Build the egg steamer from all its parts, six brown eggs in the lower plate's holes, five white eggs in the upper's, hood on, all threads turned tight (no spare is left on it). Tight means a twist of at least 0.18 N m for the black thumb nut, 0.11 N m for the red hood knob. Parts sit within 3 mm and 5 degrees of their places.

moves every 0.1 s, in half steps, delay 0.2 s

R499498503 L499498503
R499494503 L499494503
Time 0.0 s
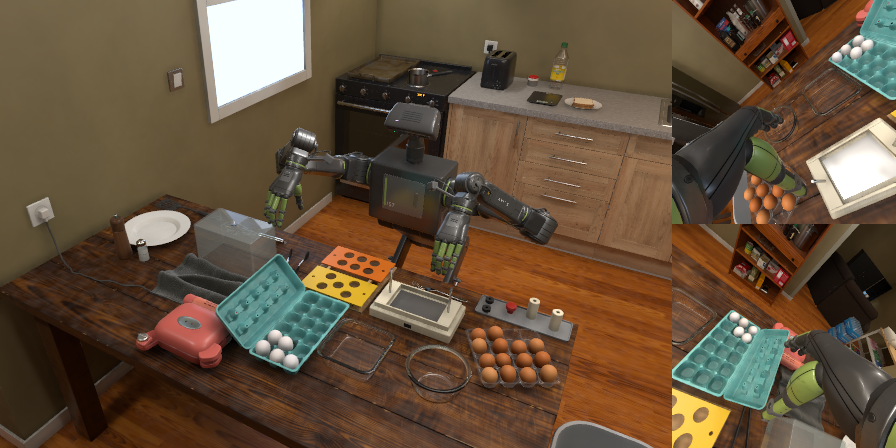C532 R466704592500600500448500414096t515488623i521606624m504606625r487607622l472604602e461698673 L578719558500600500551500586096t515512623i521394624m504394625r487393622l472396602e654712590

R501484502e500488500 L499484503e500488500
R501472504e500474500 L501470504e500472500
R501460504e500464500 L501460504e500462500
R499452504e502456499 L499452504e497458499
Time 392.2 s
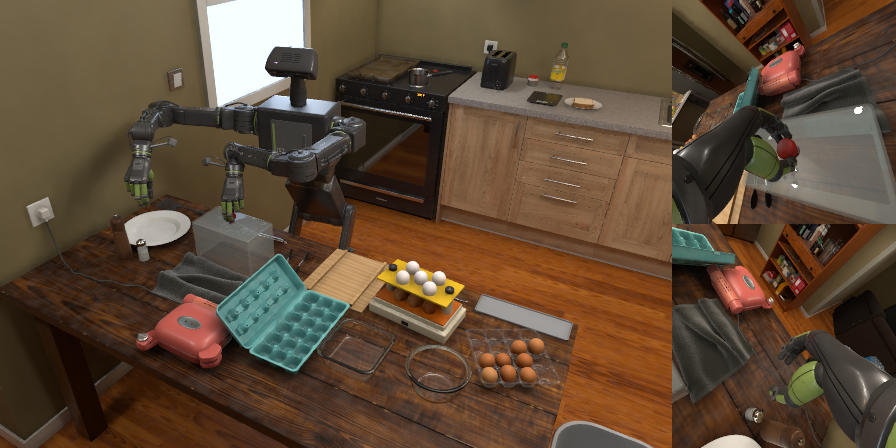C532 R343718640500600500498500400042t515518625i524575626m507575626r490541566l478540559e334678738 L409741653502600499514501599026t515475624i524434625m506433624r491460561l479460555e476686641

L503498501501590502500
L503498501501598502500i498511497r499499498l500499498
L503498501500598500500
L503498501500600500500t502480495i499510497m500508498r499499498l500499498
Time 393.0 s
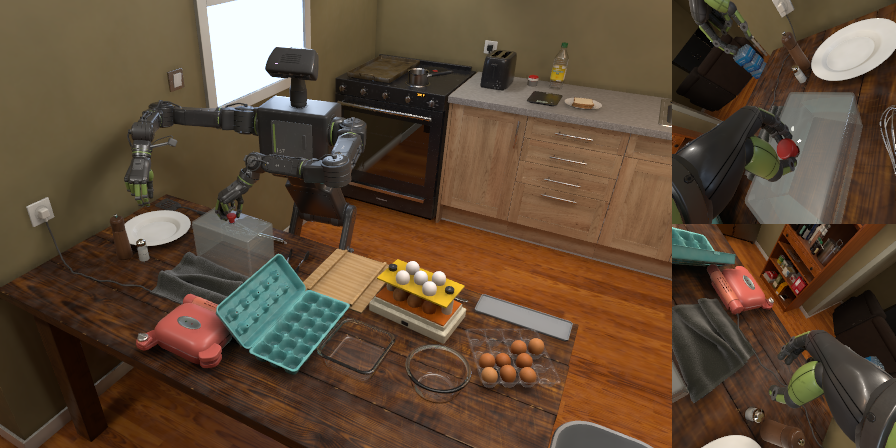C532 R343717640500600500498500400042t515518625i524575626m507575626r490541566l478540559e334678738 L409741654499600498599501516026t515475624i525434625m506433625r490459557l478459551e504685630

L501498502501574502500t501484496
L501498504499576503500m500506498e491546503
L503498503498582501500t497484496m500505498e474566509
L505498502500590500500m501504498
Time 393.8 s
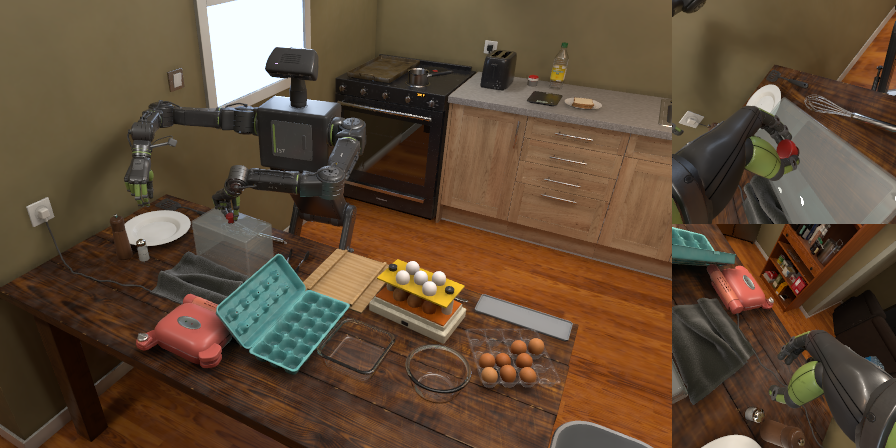C532 R343718640500600500498500400042t515518625i524575626m507575626r490541566l478540559e334679738 L409741654497600501555502416024t519474624i523437625m506433625r490457556l478458551e495698633

L503498501498506501500
hold
hold
Lt495489497i500501500m500507498
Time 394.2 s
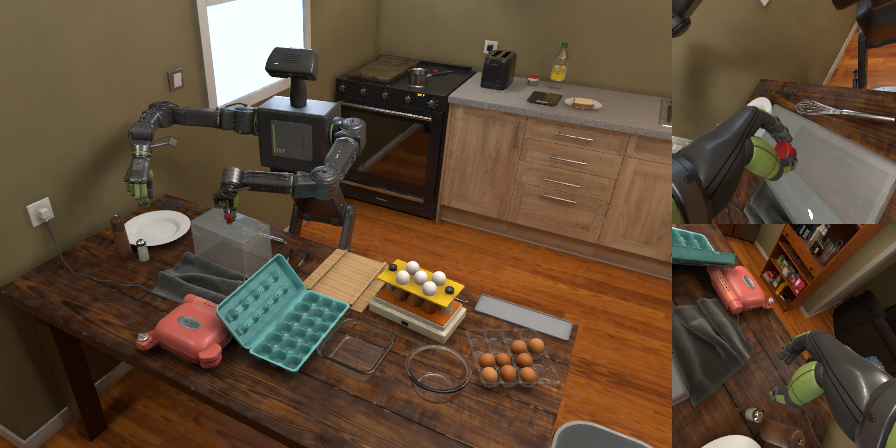C532 R343718640500600500498500400042t515518625i524575626m507575626r490541566l478540559e334679738 L409742654497600501547502412022t516473624i524439624m506432625r490457556l478458551e493698634

L503498501497498499500t498495499i500501500m500504499
L503498501497496499500t500501500i500499500m500499500
L503498501500496500500t500502500i500498500m500498500
L503498501500492500500t500504500i500495500m500496500
L502498499500472500500t500504500i500495500m500496500
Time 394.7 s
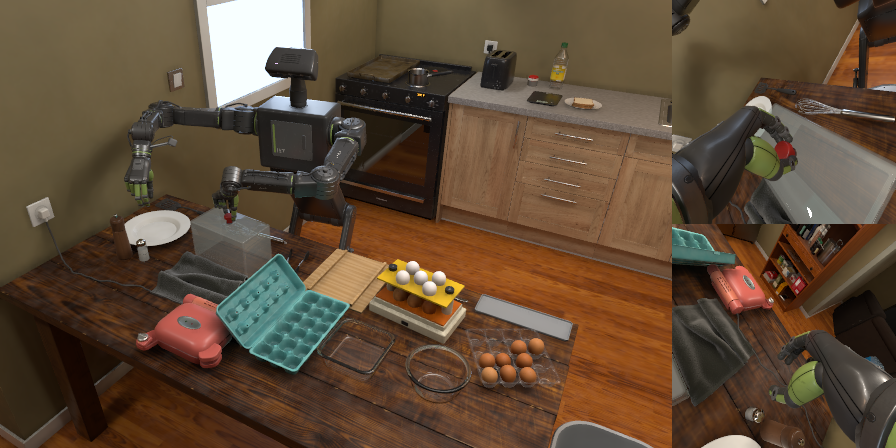C532 R343718640500600500498500400042t515518625i524575626m507575626r490541566l478540559e334679738 L409741654498600500549501413024t517474624i524438625m506431625r490457556l478458551e493698634

L502498499501450502500m500497500e538490487
L502498499501434502500t499502500i500494500m500499500r500500503l500501503e547474484
L502498499500422500500i500495501r500501504
L501498502500420500500r500501503e537454489
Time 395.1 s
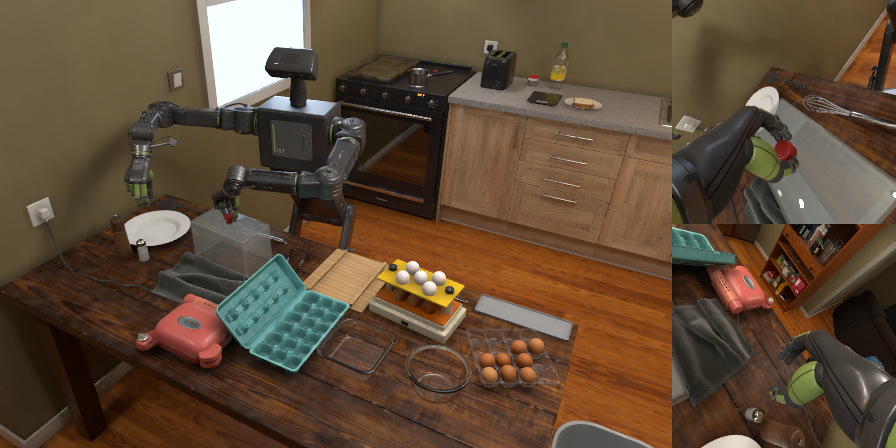C532 R343718640500600500498500400042t515518625i524575626m507575626r490541566l478540559e334679738 L409742654498600500570502429033t517478624i524433625m506427625r490457556l478458551e501695631

L499498503501422502500r500500502l500500502
Re500498500 L499498503502426499500i500499500r500500502e508486497
L501500502502424499500e494528502
L499498498500416500500r500500502l500500502e480534505
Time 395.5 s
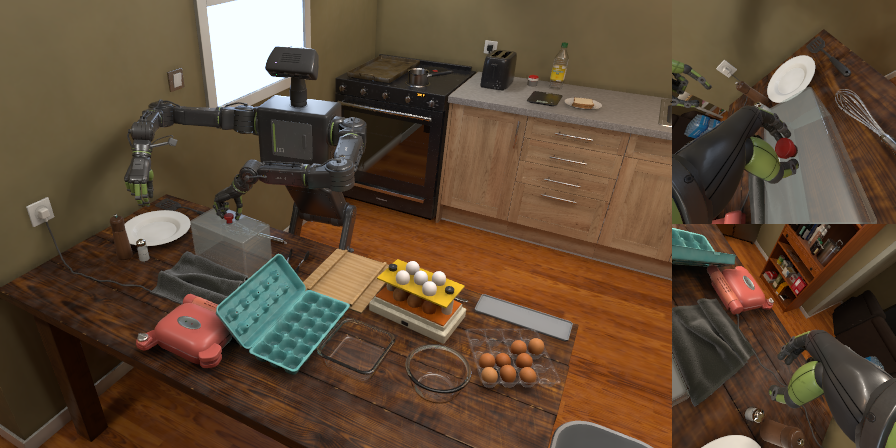C532 R343717640500600500498500400042t515518625i524575626m507575626r490541566l478540559e334678739 L408742654498600498598502478036t516479624i524428626m506427625r490458560l478459554e506688630

L499496496498408501500r500500502
L497496499498400501500m501501500
L496498499500398500500r500501501l501501501
L496496501500412500500t499500500r500501501
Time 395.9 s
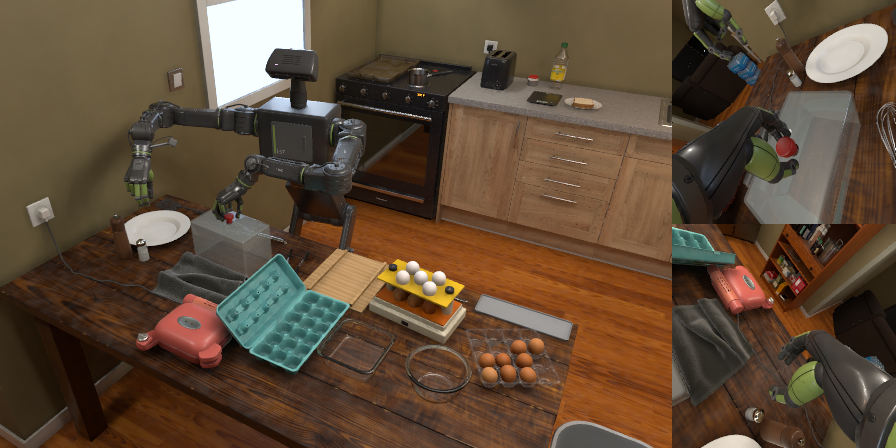C532 R343717640500600500498500400042t515518625i524575626m507575626r490541566l478540559e335679738 L408742653499600498592502540036t516479624i524428625m506427625r490458562l478459556e499693632

L500496500498432501500m500499500r500500502l501500501
L502498499497462499500r500500502l500500501
Ll500500501
hold
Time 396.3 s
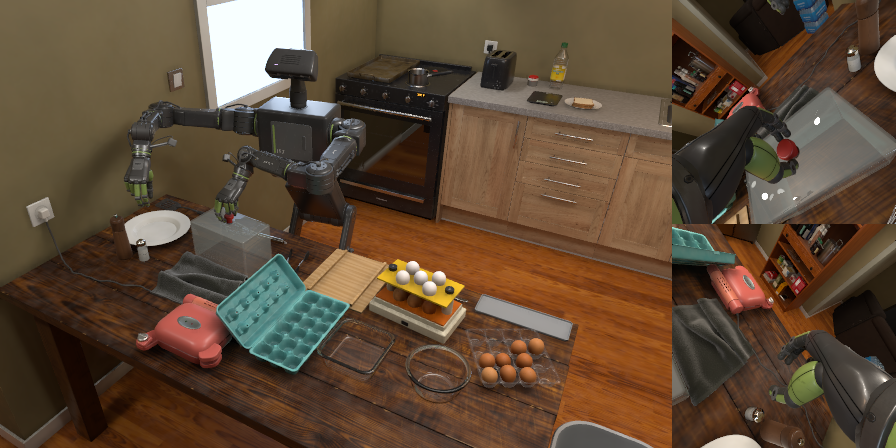C532 R343718640500600500498500400042t515518625i524575626m507575626r490541566l478540559e335679738 L407741653500600497554502584036t515479624i524428625m507427625r490459564l478460557e487695636

L504498501r500501501l500501501
Lt500496500i500505500m500505500l501501502
hold
Lt500496500i500505500
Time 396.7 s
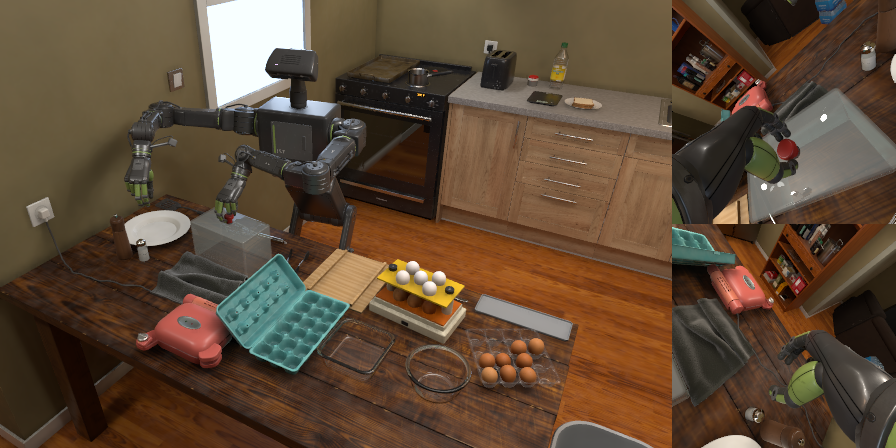C532 R343718640500600500498500400042t515518625i524575626m507575626r490541566l478540559e335679738 L407741653501600497552502585036t515479624i524428625m507427625r490459565l478460558e486694636

Lt500501500i500505500m500505500
Li500505500m500505500
Lt500499500i500501500m499500500
Lt501490498i499503499m500501499r500500499l500500499
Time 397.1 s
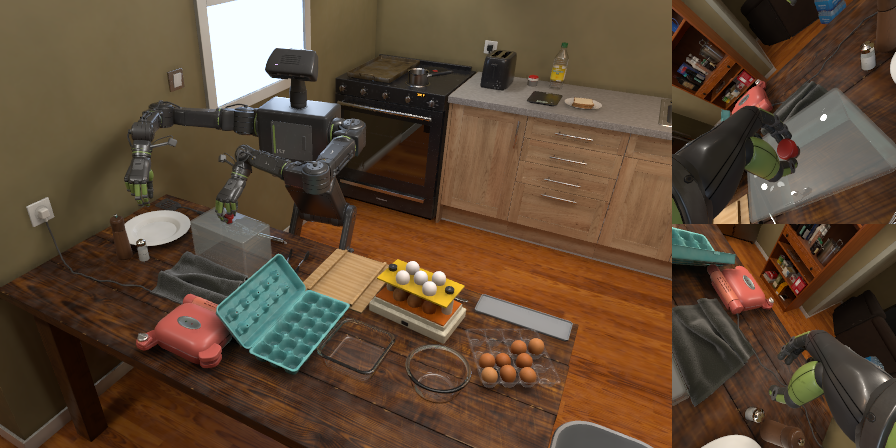C532 R343718640500600500498500400042t515518625i524575626m507575626r490541566l478540559e335679738 L407741653501600497553502585029t515477624i524433626m507432625r490460566l479461560e486694636

L503498503t502482496i499505498m500504498r500500497l500500497
Lt502478494i499509497m500509497
Lt502480495r500500497l501500497
Li498510497m499509497r500500497l501499497
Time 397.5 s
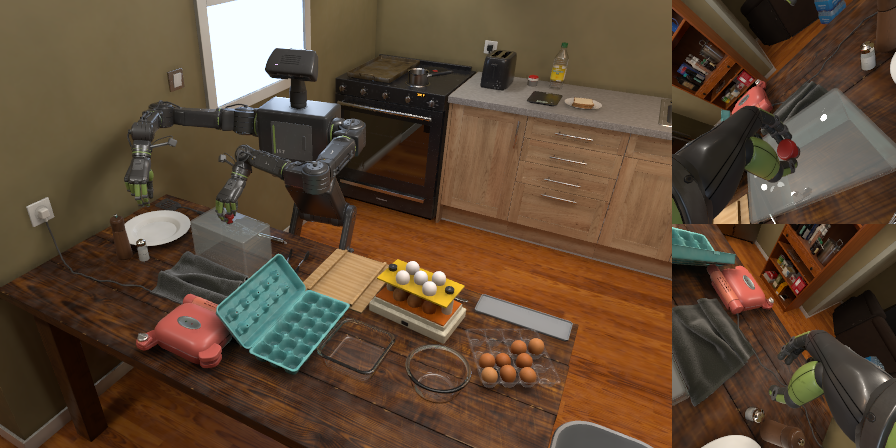C532 R343718640500600500498500400042t515518625i524575626m507575626r490541566l478540559e334679738 L407741653501600497553502585027t515475624i524434625m506433625r490460564l479461558e486694636

Lt502480495
Lr500500497l500500498
L503498501501502502500r500500497l500500498
L503500501501504502500
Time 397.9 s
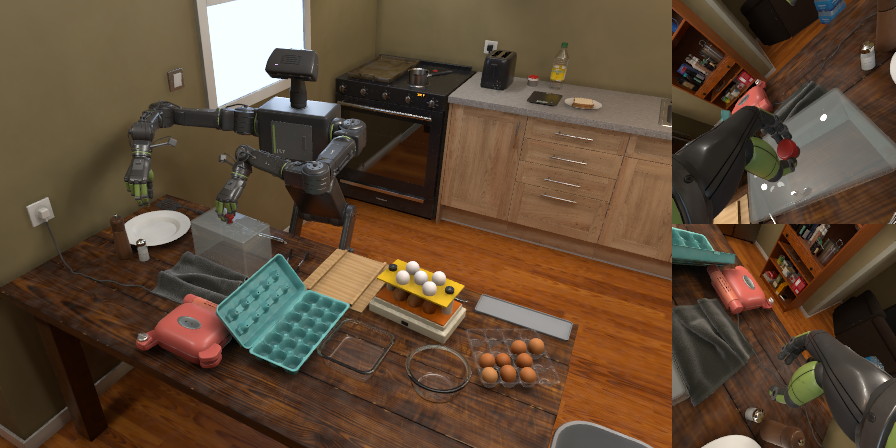C532 R343718640500600500498500400042t515518625i524575626m507575626r490541566l478540559e335679738 L407741653501600497553502585026t515475624i523434625m506434625r490460561l479460555e486694636

L503500501500512500500r500499498l500499498
L503502501500520500500
L503502501500524500500e517494494
L501502502500526500500t500480494r499499499l500499499
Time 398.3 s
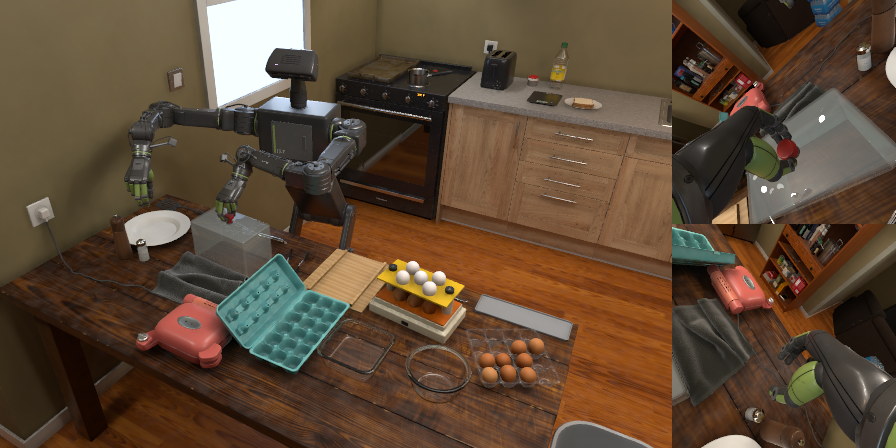C532 R343718640500600500498500400042t515518625i524575626m507575626r490541566l478540559e334679738 L407741653500600497558502581026t516475624i523434625m505434625r490460558l479460553e489694635

L501502502500526500500
L501500504500520500500
L501500504501512502500t496481494i500511497r500499499
hold
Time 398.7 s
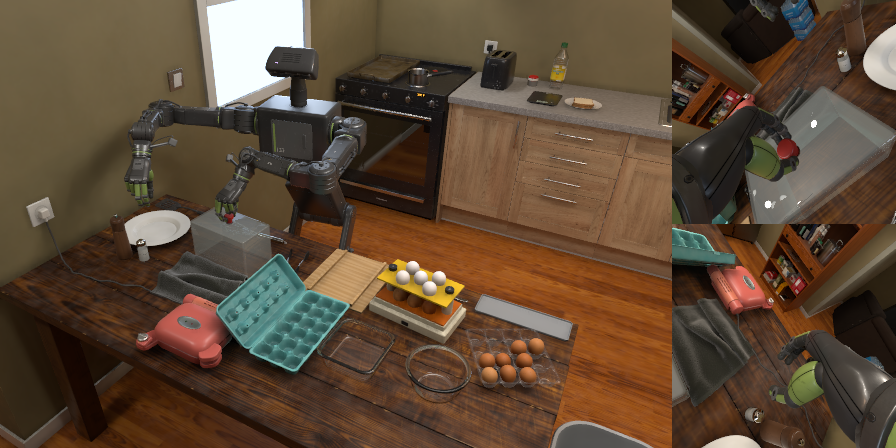C532 R343718640500600500498500400042t515518625i524575626m507575626r490541566l478540559e334678738 L407742653500600497571502570025t519474624i523434625m505435625r490459557l478458552e492693633

L501500502500502500500t493481494r500499499l500500499
hold
hold
L503502503t493478493i498512497m501509497r500499500
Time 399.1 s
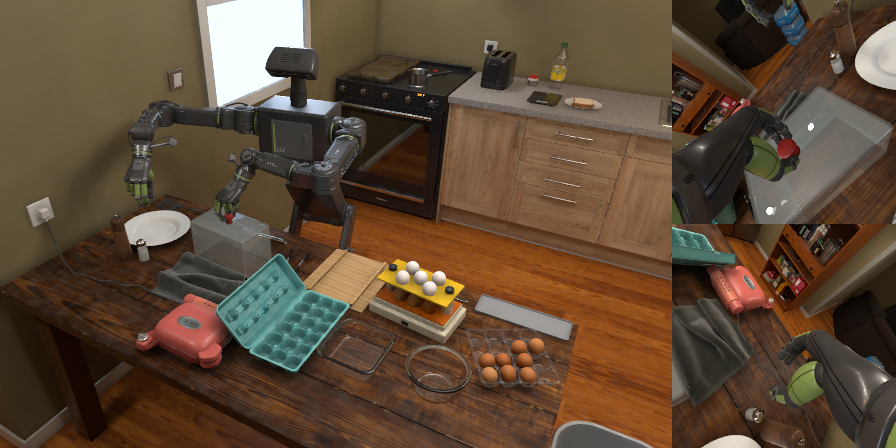C532 R343718640500600500498500400042t515518625i524575626m507575626r490541566l478540559e334678738 L407742653500600497573502568025t519474624i524434625m505435625r490458556l478458551e493693633

L503502503500504500500t494473491i497515496m501511496
L503502501500506500500t493472490
L503502501500508500500i498515495m501512495
L503502501500510500500
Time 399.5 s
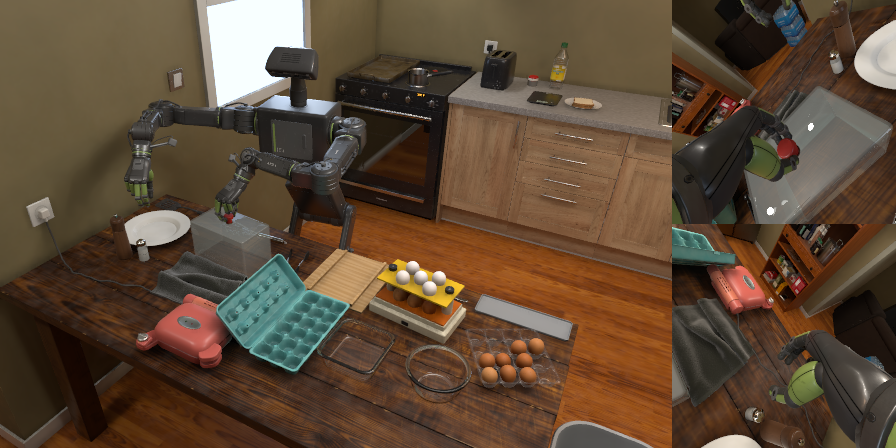C532 R343718640500600500498500400042t515518625i524575626m507575626r490541566l478540559e334678738 L407742653499600497574502567024t519474624i524434626m505435625r490457556l478458551e493693633

L503502501500510500500
Lt491472490m500511496
hold
L501502504500504500500
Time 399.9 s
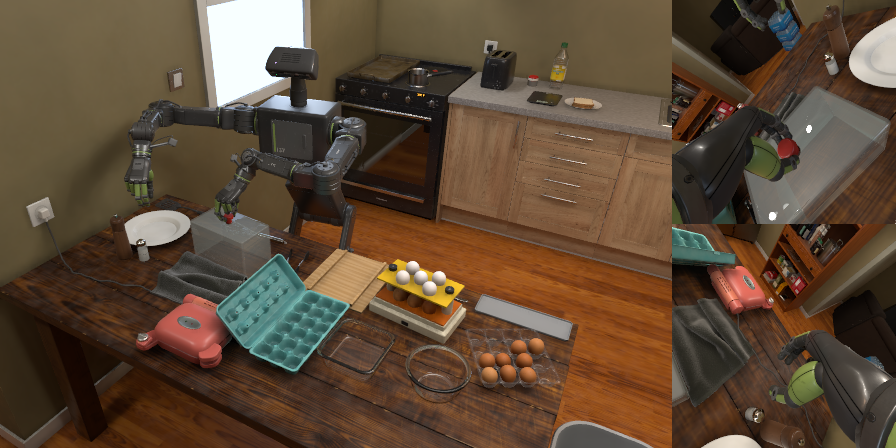C532 R343718640500600500498500400042t515518625i524575626m507575626r490541566l478540559e334678738 L407742653499600497577502563024t520474624i524434625m505435625r490457556l478458551e494694633

hold
L503502503500500500500t489474491i498514496m501510496
L503502503500490500500t488476491i498513496m501509496
L503500503500480500500t488478492i498512496
L505500502500474500500t489479493m501509497
L505498502500472500500t490480494i498511497e474498509
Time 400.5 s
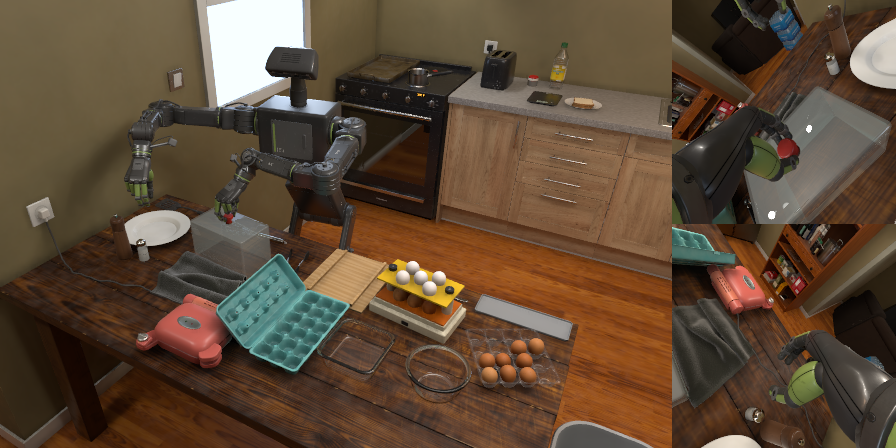C532 R343718640500600500498500400042t515518625i524575626m507575626r490541566l478540559e334678738 L407742653499600497574503567024t518474624i525434625m505434625r490457556l478458551e492694634

L504498501500482500500t492481494i498510497m501509497
Lt494481494
Lt496481494i499508497
hold
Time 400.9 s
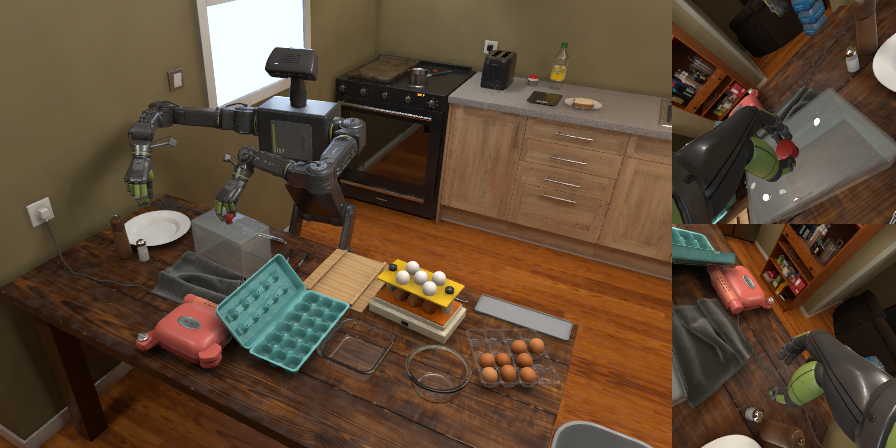C532 R343718640500600500498500400042t515518625i524575626m507575626r490541566l478540559e334678738 L407741653499600497562503579025t512474624i524435625m506433625r490457556l478458551e489694635

hold
L503490501
L503478501
L501462502500502500500t497482494i498508498
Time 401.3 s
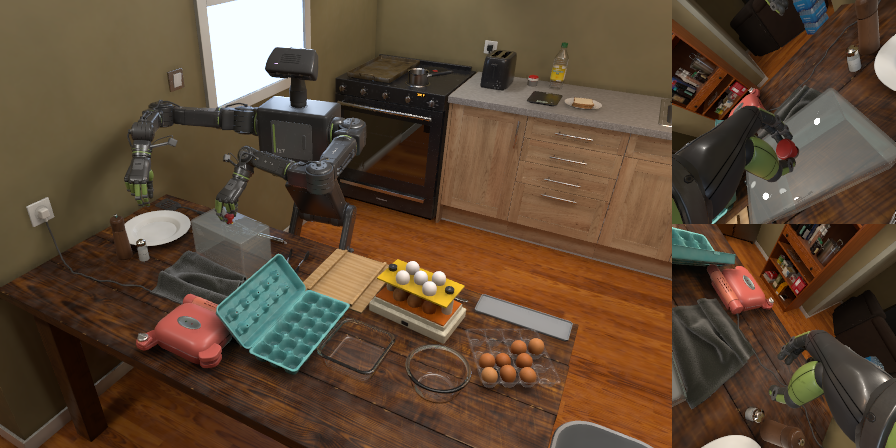C532 R343717640500600500498500400042t515518625i524575626m507575626r490541566l478540559e334678738 L407741653500600497562503579025t513474624i525435625m506433625r490457556l478458551e489694635

L501452504t501482495
L503454503t505483496i498506499m500512495
L503464501t507483496
hold
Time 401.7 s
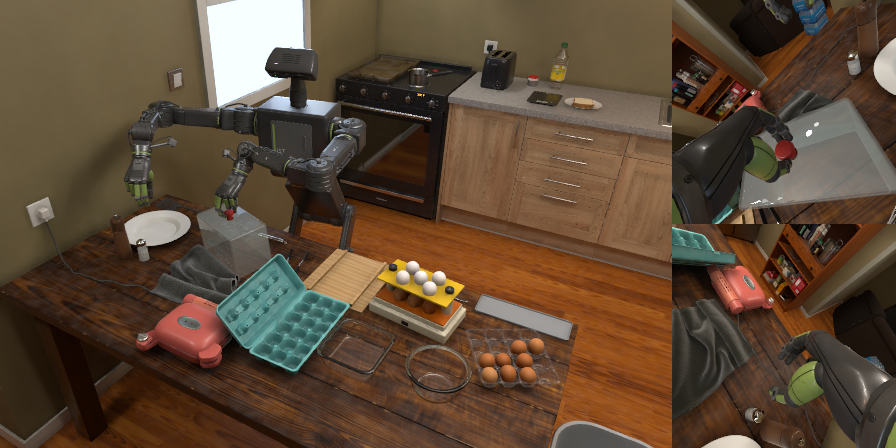C532 R343718640500600500498500400042t515518625i524575626m507575626r490541566l478540559e334678738 L407734653500600497562502578024t507474623i525437625m507431626r490457556l478458551e489690634

L503492501
Lt505482495i498507498m499511496
hold
hold
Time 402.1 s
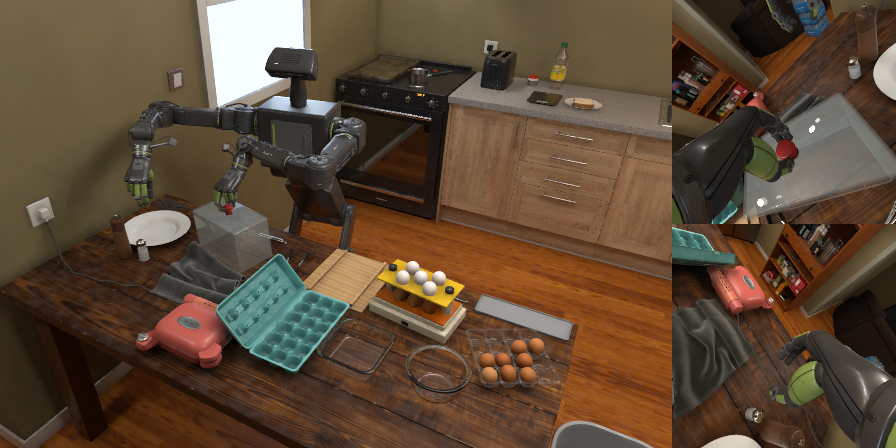C532 R343718640500600500498500400042t515518625i524575626m507575626r490541566l478540559e334678738 L407732653500600497562502578025t511474624i525436625m507432625r490457556l478458551e489689634

hold
hold
hold
Lt504481495
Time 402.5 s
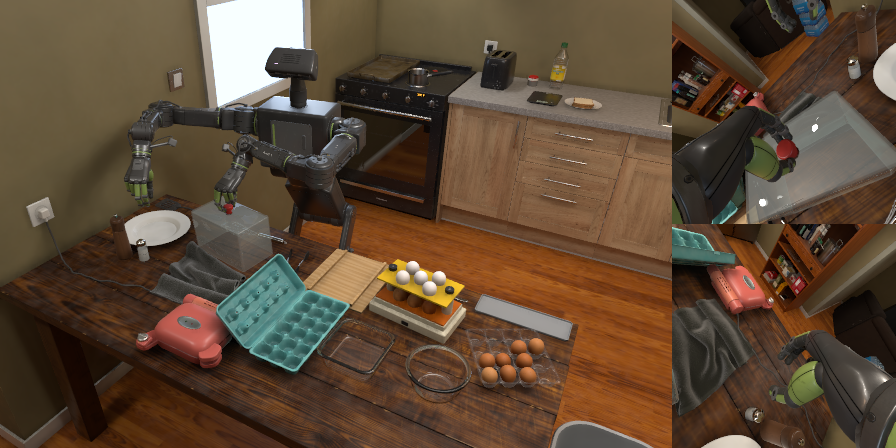C532 R343718640500600500498500400042t515518625i524575626m507575626r490541566l478540559e334678738 L407732653500600497562502578025t513475624i524436625m506433625r490457556l478458551e489689634

hold
L503496501
L503504501
L503514501
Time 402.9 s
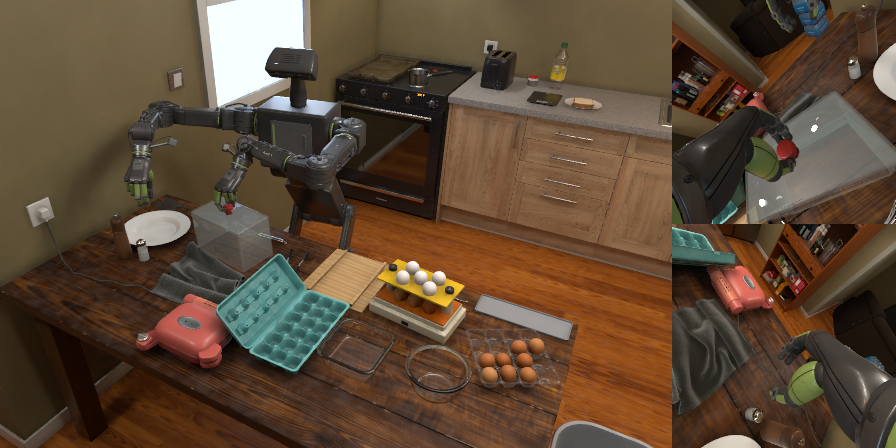C532 R343718640500600500498500400042t515518625i524575626m507575626r490541566l478540559e334678738 L407732653500600497562502578025t514475624i524436625m506433625r490457556l478458551e489689634

L503524501
L503528501e502510499
L503526501
L503520501
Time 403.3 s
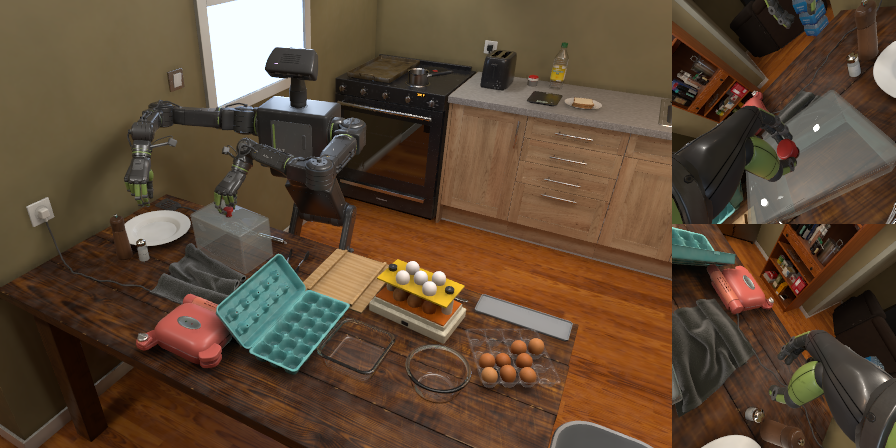C532 R343718640500600500498500400042t515518625i524575626m507575626r490541566l478540559e334678738 L407736653500600497562502578025t514475624i524435625m506433625r490457556l478458551e489691634

L503516503
L503514503
hold
hold
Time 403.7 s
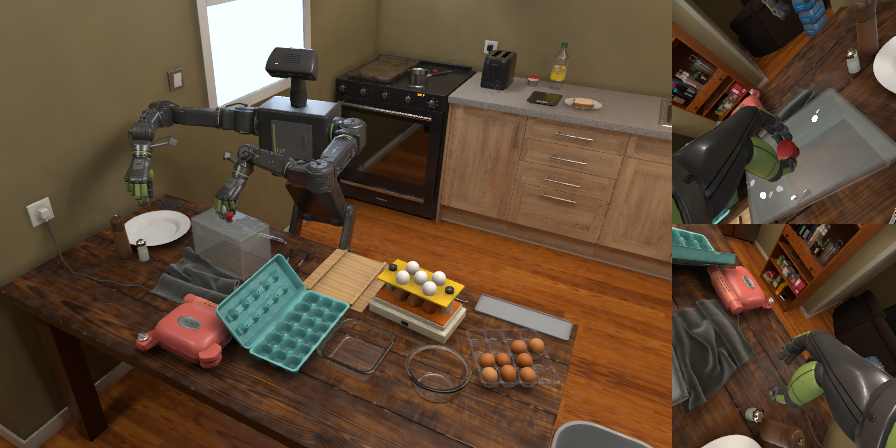C532 R343717640500600500498500400042t515518625i524575626m507575626r490541566l478540559e334678738 L407740653499600497563503578025t515476624i524436625m506434624r490457556l478458551e489693635

hold
L502506499
R503500501
R506508504499500498500 Lt503479494m500507497
R507520508499502496500
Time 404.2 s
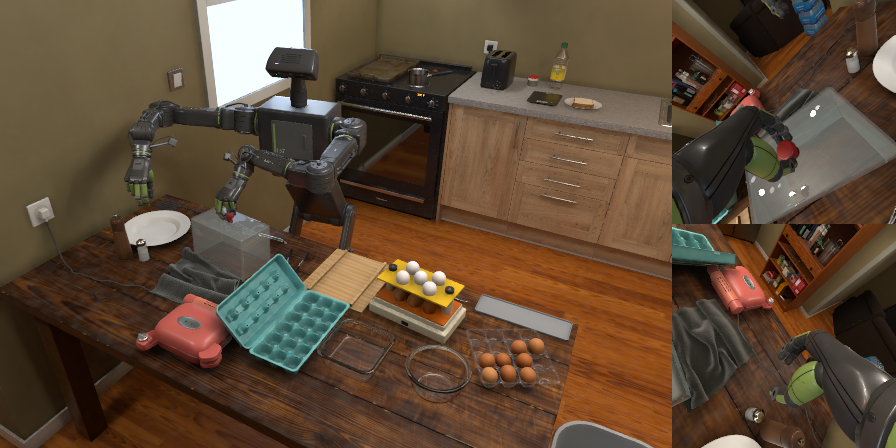C532 R343718640500600500498500400042t515518625i524575626m507575626r490541566l478540559e334678738 L407740653499600497563503578025t515476624i524437625m506435624r490457556l478458551e489693635

R513542514499504490500
R520564521499504485500
R524582528499504484500
R525590529498504482500
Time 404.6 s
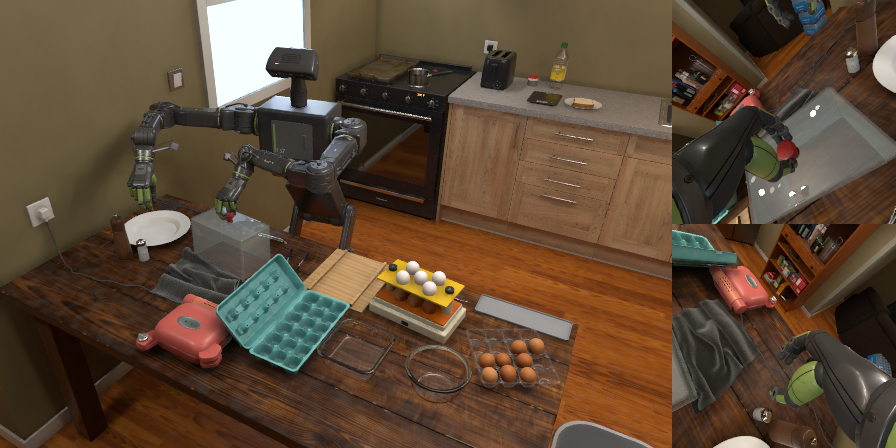C532 R347729643508600499495499400042t515518625i524575626m507575626r490541566l478540559e334682742 L407740653499600497563503578025t515476624i524437625m506435624r490457556l478458551e489693635

R526592531497506480500
R528594531497506480500
R528594531498506482500
R527592529498506482500
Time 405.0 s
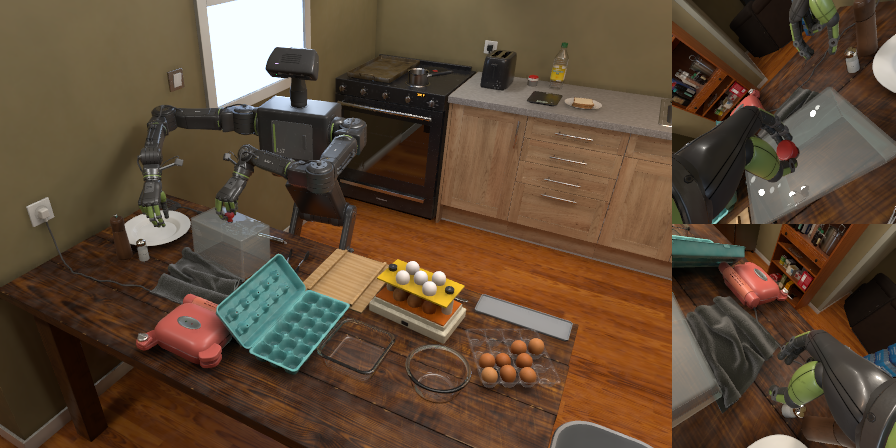C532 R352747649521598497492499400042t515518625i524575626m507575626r490541566l478540559e334687748 L407740653499600497563503578025t515476624i524437625m506435624r490457556l478458551e489693635

R526586527498504482500
R520572523499504484500e499510498 Lt503478494m500506498
R515552518499504490500
R510530509498502494500
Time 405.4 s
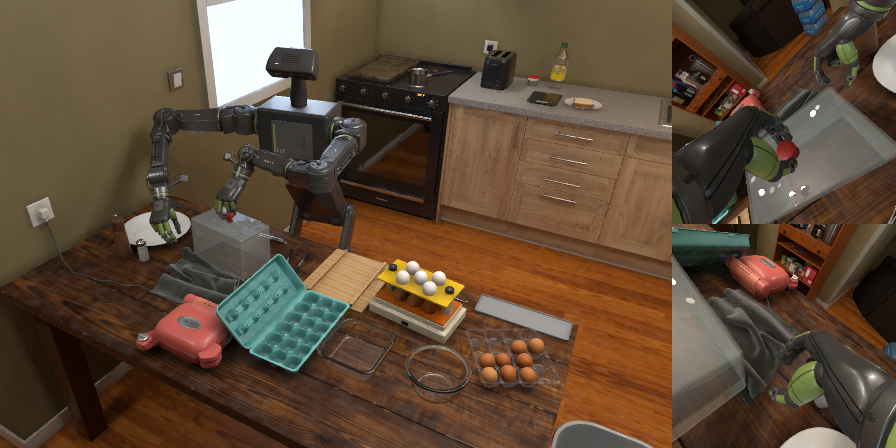C532 R358767655535594495487499401042t515518625i524575626m507575626r490541566l478540559e334691749 L407740653499600497563503578025t515476624i524437625m506435624r490457556l478458551e489693635

R506514506
hold
hold
hold
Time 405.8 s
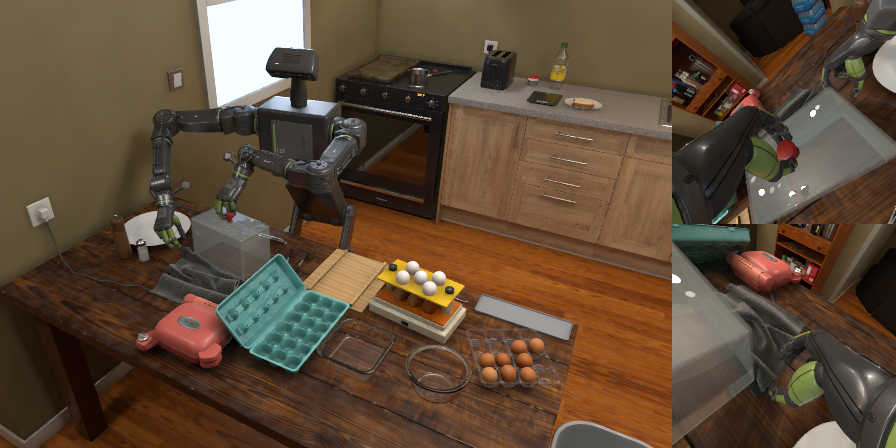C532 R358770656536593494487499401042t515518625i524575626m507575626r490541566l478540559e334691749 L407740653499600497563503578025t515476624i524437625m506435624r490457556l478458551e489693635

hold
hold
R502496499
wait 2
R502498499
hold
R504500499
R506508500502500499500
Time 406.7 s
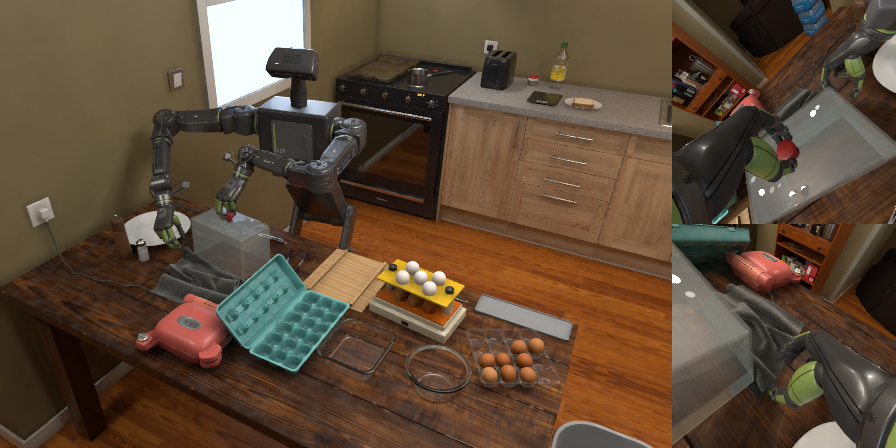C532 R358770656536593494487499401042t515518625i524575626m507575626r490541566l478540559e334691749 L407740653499600497563503578025t515476624i524437625m506435624r490457556l478458551e489693635

R511516501
R515526499
R516532499
R519534500
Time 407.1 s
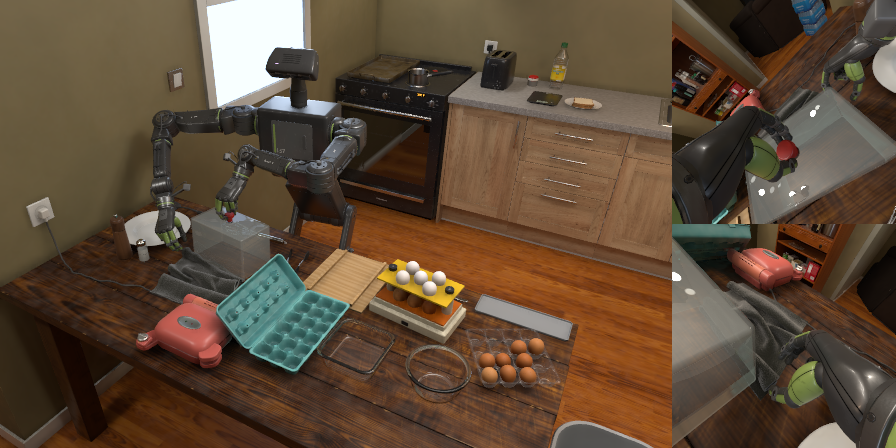C532 R360774656536593495487500401042t515518625i524575626m507575626r490541566l478540559e334693747 L407740653499600497563503578025t515476624i524437625m506435624r490457556l478458551e489693635

R518534498
R515530499
R511520501
R509510501 Lm500505499
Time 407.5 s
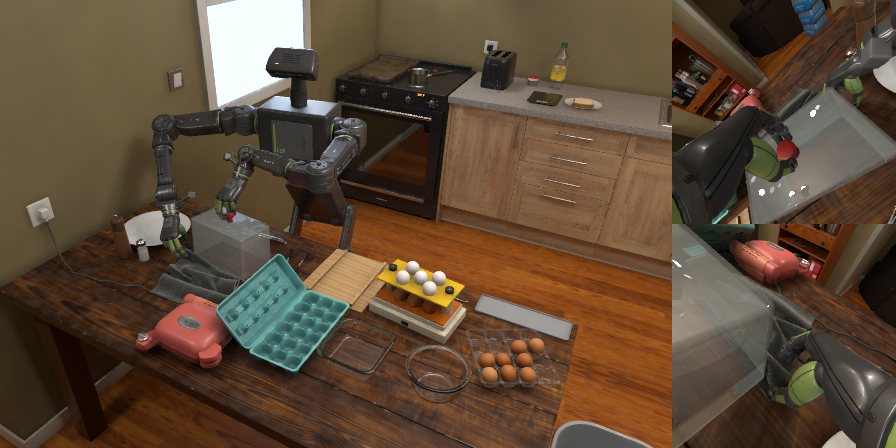C532 R363781655536593495487500401042t515518625i524575626m507575626r490541566l478540559e335695743 L407740653499600497563503578025t515476624i524437625m506435624r490457556l478458551e489693635

hold
hold
Lt503477493
Rt500505500i500493500m500494500
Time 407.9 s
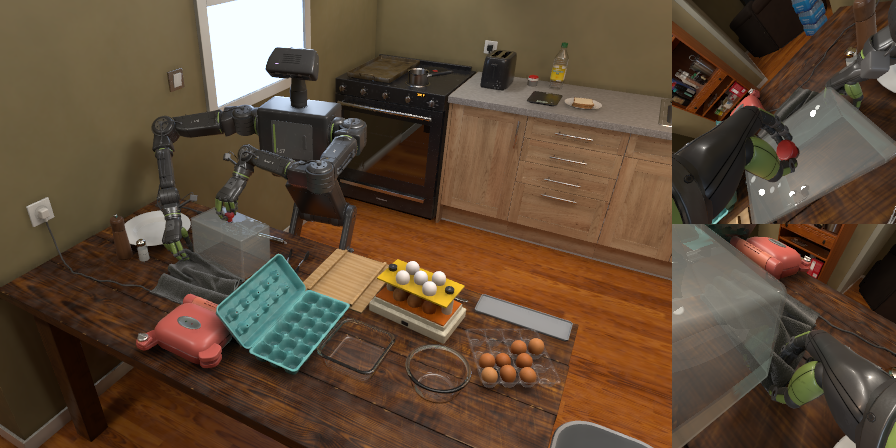C532 R364783655536593495487500401042t515518625i524575626m507575626r490541566l478540559e335696742 L407740653499600497563503578025t515476624i524437625m506435624r490457556l478458551e489693635

hold
Rt500505500i500493500m500494500
Rt500505500i500493500m500494500
Ri500493500m500494500
Rt499505500i500493500m500494500
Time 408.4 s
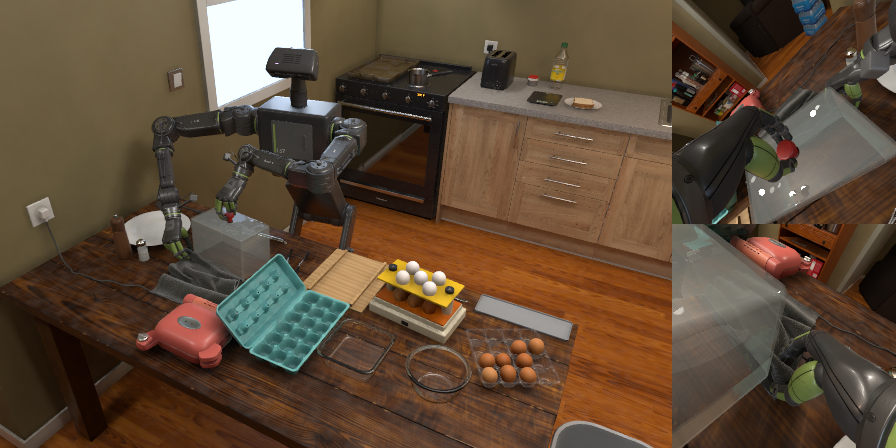C532 R364783655536593495487500401030t516523625i524568626m507568626r490541566l478540559e335696742 L407740653499600497563503578025t515476624i524437625m506435624r490457556l478458551e489693635

Rt499505500i499492500m500494500
Rt500505499i499492499m500494499
Rt500505500i500492499m500494500
Rt500505500i500492499m499494500
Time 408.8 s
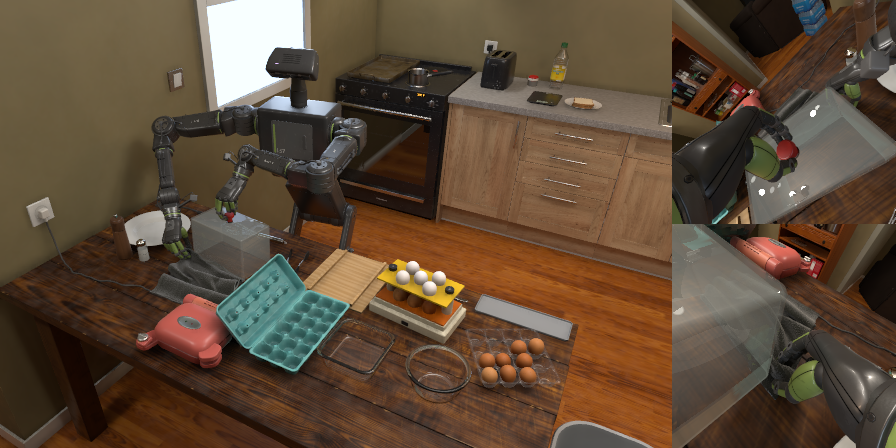C532 R364783655536593495487499401017t515529625i524559626m507561626r490541566l478540559e335696742 L407740653499600497563503578025t515476624i524437625m506435624r490457556l478458551e489693635

Ri500493499m499494500
Rt500507500i499492499m500493499
Rt500508499m500493499
Rt500504499i499496499m500493499
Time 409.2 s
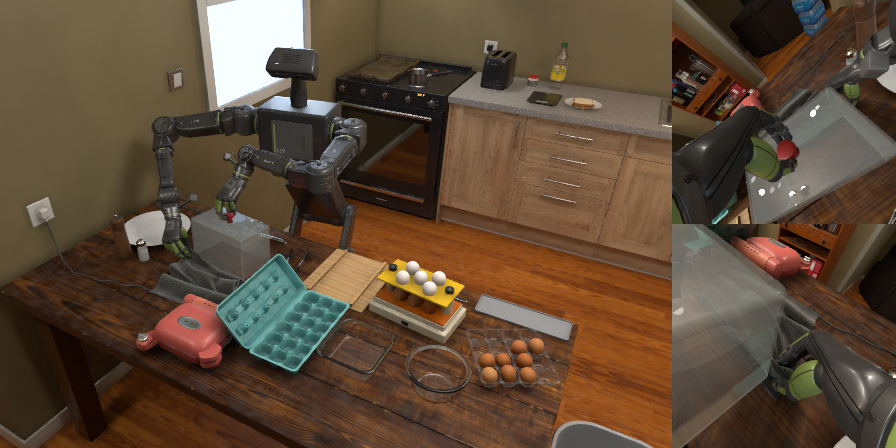C532 R364783655536593495487499401010t515530626i525555627m507556627r490541566l478540559e335696742 L407740653499600497563503578025t515476624i524437625m506435624r490457556l478458551e489693635

Rm500492499
Rt501512497i498492497m499495497
Rt502521494i497490496m499493495r500500498l501500498
Rt502528491i496487495m498490493r500500497
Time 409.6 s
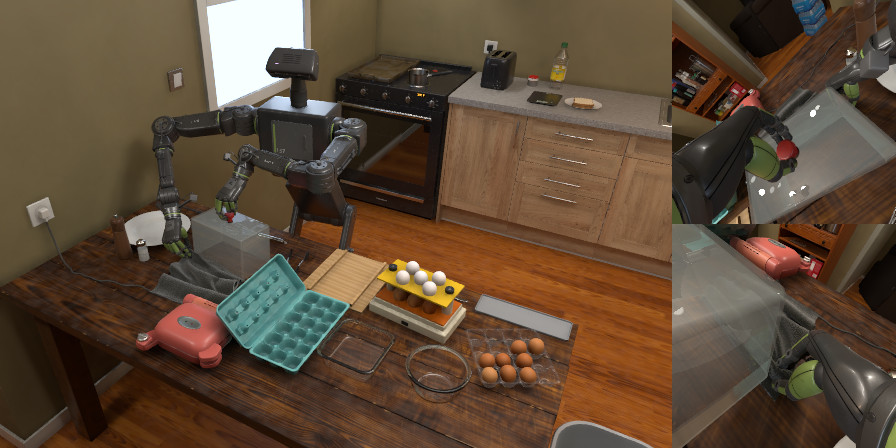C532 R364783655536593495487499401008t515529626i524551626m507553627r490541566l478540559e335696742 L407740653499600497563503578025t515476624i524437625m506435624r490457556l478458551e489693635

Rt503528490l501501497
Rr500500497
Rt503527491r500500497l500500498
Rl500500498
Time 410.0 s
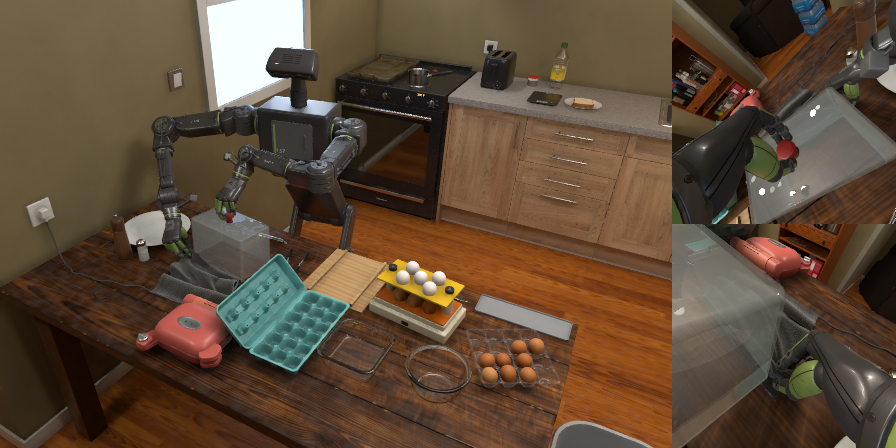C532 R364783655536593495487499401006t514531625i523551626m505553626r490541563l479540556e335696742 L407740653499600497563503578025t514476624i524437625m506434624r490457556l478458551e489693635

Rr500500497l500500498
Rl500501498
Rr500501497l500501498
Rl500501498
Rr500501498l500501498
Rr500501498
hold
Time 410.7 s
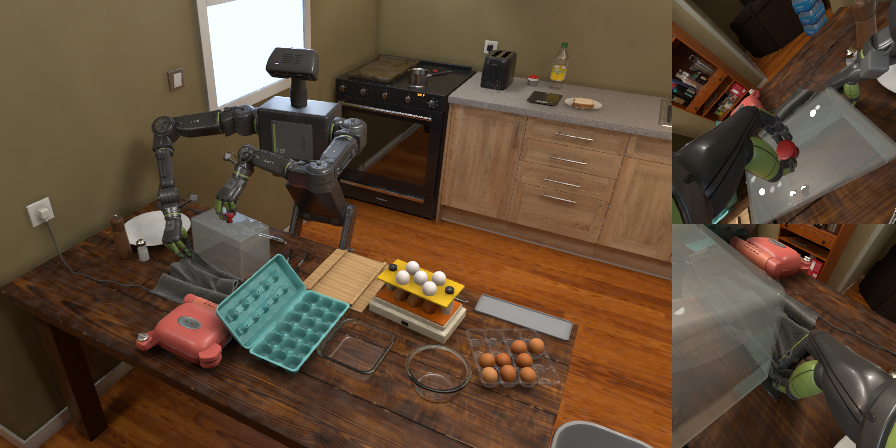C532 R364783655537593495487500401006t514531625i523551626m505553626r490541557l478542552e335696742 L407740653499600497563503578025t514476624i524437625m506434624r490457556l478458551e489693635

Rr500501499l500500499
hold
Rr499501499
hold
Lt505478493
L502500499
L502496499
R500498500 L504490501
L504484501
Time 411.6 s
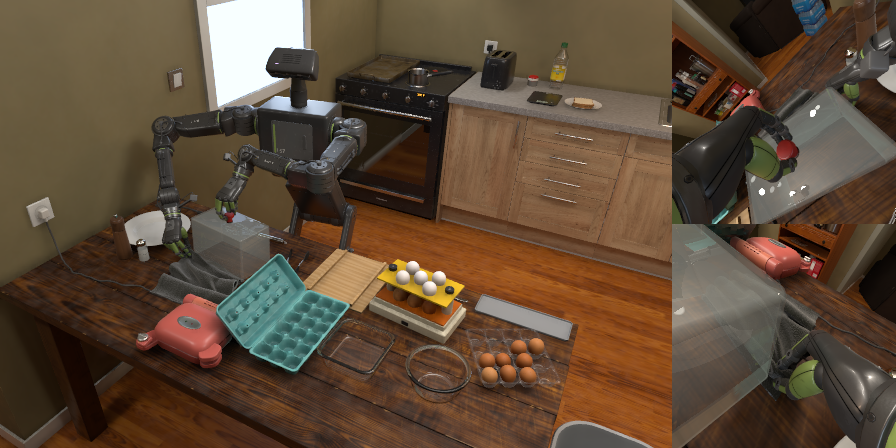C532 R364783655537593495487500401006t514531625i523551626m505553626r489543556l478542551e335696742 L407740653499600497563503578025t515475624i524436625m506434625r490457556l478458551e489693635

R499498498 L503482501
R498498494 L503482501t503480494i498509497m500508497
R496498489
R497498484
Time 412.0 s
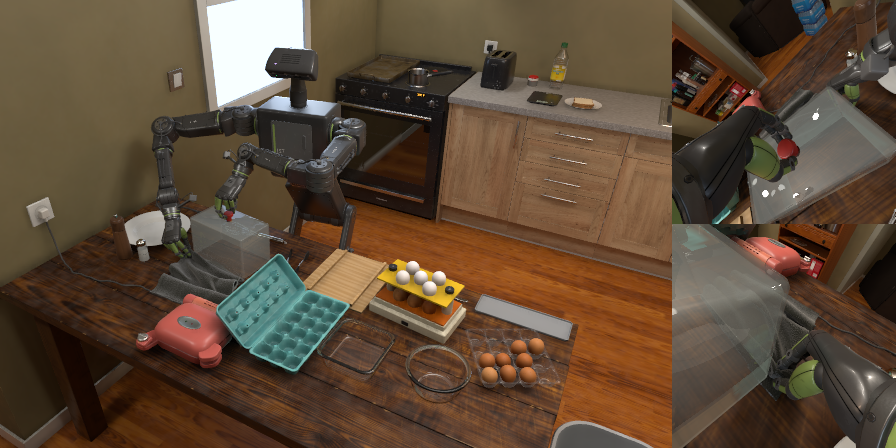C532 R364783655537593495487500401006t514531625i523551626m505553626r489543556l478542551e335696742 L407738653500600497563502578025t517473624i524434626m506433626r490457556l478458551e489692634

R497498484 Lt499482495i497512497m500509497
R494496483
R492496484e501498478
R495496485e501500485
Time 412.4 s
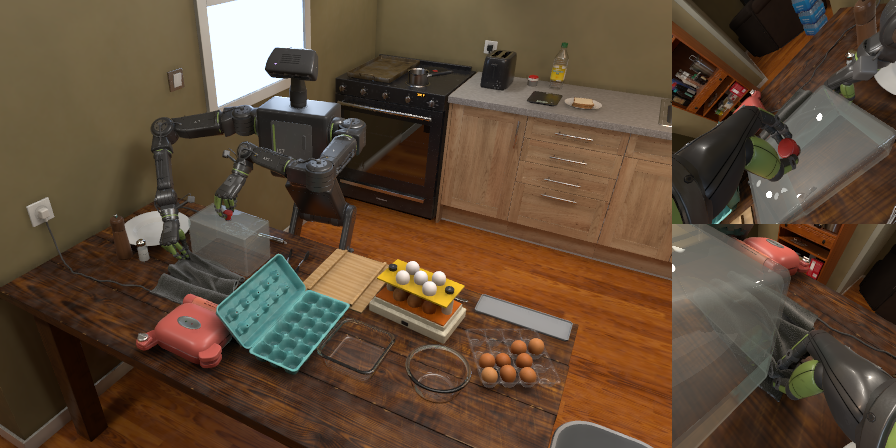C532 R362783651537593495487500401006t514531625i523551626m505553626r489543556l478542551e335696739 L407738653500600497562502578025t519473624i524433626m506433626r490457556l478458551e489692634

R495498487e501500485
R497500492e501502491 Lt497482494
hold
hold
